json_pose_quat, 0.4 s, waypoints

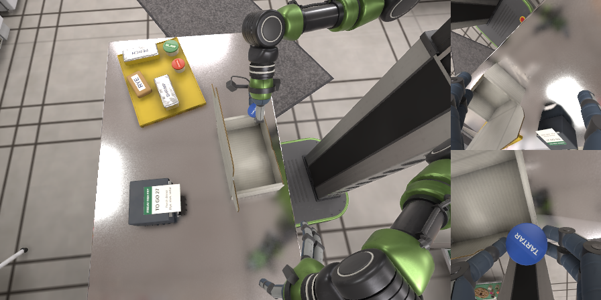R 314 -99 130, -2 3 -100, -14 -99 -3, 38, tips 0 -28 145, 12 28 147, -12 27 146. L 348 290 202, -5 -34 -94, 76 60 -26, 126, tips 0 75 145, 12 -74 147, -12 -74 147. Base. Camera 472 235 764, -7 -34 -94, -98 18 1
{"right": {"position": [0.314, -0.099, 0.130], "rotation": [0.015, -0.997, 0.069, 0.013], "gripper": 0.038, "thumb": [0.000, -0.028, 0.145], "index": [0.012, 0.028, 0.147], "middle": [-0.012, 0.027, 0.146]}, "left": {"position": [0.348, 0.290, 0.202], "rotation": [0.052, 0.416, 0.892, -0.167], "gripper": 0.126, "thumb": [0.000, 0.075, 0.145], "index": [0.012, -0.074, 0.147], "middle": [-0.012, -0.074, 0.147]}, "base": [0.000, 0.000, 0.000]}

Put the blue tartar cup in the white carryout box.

{"right": {"position": [0.329, -0.039, 0.122], "rotation": [0.002, -0.983, -0.005, -0.184], "gripper": 0.024, "thumb": [0.000, -0.019, 0.143], "index": [0.012, 0.021, 0.145], "middle": [-0.012, 0.020, 0.145]}}
